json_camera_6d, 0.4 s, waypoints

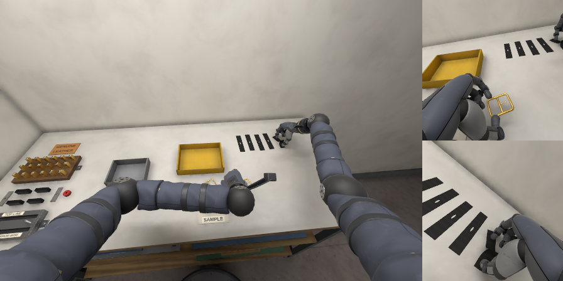R 355 -2 839, -11 71 70, -25 -70 67, 28, tips 15 17 124, 15 76 125, 6 44 75, -10 40 66, -22 39 60. L 121 175 633, 39 51 77, 40 66 -64, 20, tips 17 -22 107, 17 -70 108, 6 -44 67, -10 -42 59, -21 -40 54. Base. Head 0 46. Camera 620, 0 -69 -72
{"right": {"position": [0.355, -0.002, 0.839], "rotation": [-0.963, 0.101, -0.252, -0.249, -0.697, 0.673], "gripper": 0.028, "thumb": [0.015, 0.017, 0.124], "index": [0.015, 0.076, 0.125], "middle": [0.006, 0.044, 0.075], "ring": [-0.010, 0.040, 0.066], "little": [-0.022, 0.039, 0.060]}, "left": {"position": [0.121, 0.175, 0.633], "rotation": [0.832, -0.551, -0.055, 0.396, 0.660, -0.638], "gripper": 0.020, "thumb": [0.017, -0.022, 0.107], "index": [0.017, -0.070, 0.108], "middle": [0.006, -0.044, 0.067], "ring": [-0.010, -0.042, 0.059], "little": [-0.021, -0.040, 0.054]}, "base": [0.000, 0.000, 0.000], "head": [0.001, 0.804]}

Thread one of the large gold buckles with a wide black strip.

{"right": {"position": [0.355, 0.003, 0.845], "rotation": [-0.963, 0.101, -0.251, -0.248, -0.697, 0.672], "gripper": 0.027, "thumb": [0.015, 0.017, 0.124], "index": [0.015, 0.076, 0.125], "middle": [0.006, 0.044, 0.075], "ring": [-0.010, 0.040, 0.067], "little": [-0.021, 0.039, 0.060]}, "left": {"position": [0.121, 0.175, 0.633], "rotation": [0.832, -0.551, -0.055, 0.396, 0.660, -0.638], "gripper": 0.005, "thumb": [0.017, -0.024, 0.106], "index": [0.017, -0.066, 0.106], "middle": [0.006, -0.044, 0.067], "ring": [-0.010, -0.042, 0.058], "little": [-0.021, -0.040, 0.054]}, "base": [0.000, 0.000, 0.000], "head": [0.001, 0.804]}
